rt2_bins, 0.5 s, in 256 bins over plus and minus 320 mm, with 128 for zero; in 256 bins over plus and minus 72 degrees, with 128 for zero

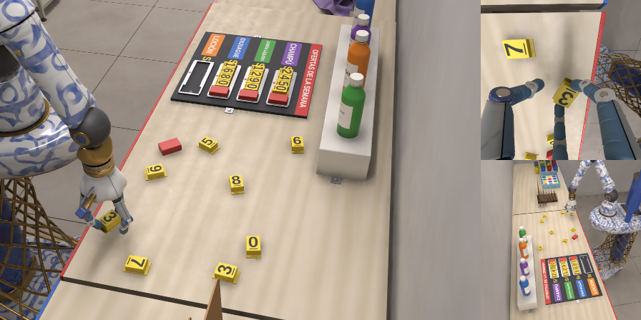R 354 -175 60, 0 0 -100, -86 51 0, 47, tips 0 -38 146, 25 11 149, -26 12 149. Base. Camera 791 -866 945, -16 71 -68, 98 22 0

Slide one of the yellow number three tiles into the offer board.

0 129 182 130 128 128 100 198 128 128 128 128 128 128 128 128 128 128 128 128
